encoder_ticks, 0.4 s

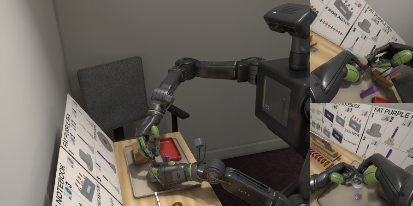R joints 90 35 -93 93 -100 42 -122, 559 -17 104, -12 49 -86, 97 25 0, 3, tips 16 38 124, 23 55 125, 7 57 126, -10 41 57, -21 40 52. L joints 18 12 -27 106 18 -38 82, 555 -8 57, 34 -90 -28, -94 -35 -1, 0, tips 16 -39 123, 16 -60 125, 7 -45 63, -10 -43 56, -22 -42 51. Torso joints 299. Base. Camera 721 919 723, -17 -90 -41, -97 22 -7
3077,2451,994,3108,908,2525,665,3,16,38,124,23,55,125,7,57,126,-10,41,57,-21,40,52,2258,2185,1736,3249,2257,1617,2982,0,16,-39,123,16,-60,125,7,-45,63,-10,-43,56,-22,-42,51,299,0,0,2048

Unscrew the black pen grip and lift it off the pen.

3143,2408,933,3112,862,2580,710,1,17,37,124,23,56,125,7,58,126,-9,41,57,-21,39,52,2259,2190,1732,3248,2255,1622,2988,1,19,-76,102,28,-9,87,7,-45,63,-10,-43,56,-22,-42,51,300,0,0,2048
